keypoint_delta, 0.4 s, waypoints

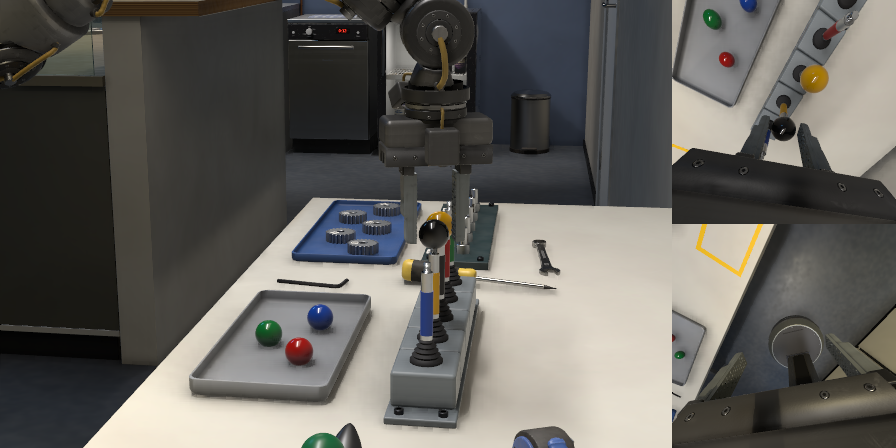R -401 184 951, 0 100 0, -82 0 -57, 110. L 101 289 1146, 0 100 0, 99 0 12, 40. Camera 456, 0 24 97, 100 1 0

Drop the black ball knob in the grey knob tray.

R500500500 L500500500460500489540500512
